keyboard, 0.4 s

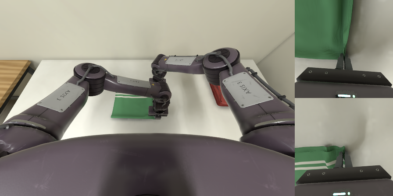R 61 698 432, -4 100 0, 100 4 -1, 5. L 58 699 232, -4 100 0, 100 4 -2, 3. Base. Head 0 62. Camera 1513, 0 88 47, 100 0 0

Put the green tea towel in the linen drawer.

R> a3 r11 w1 l1 x5 L> a2 r11 w1 l1 x3
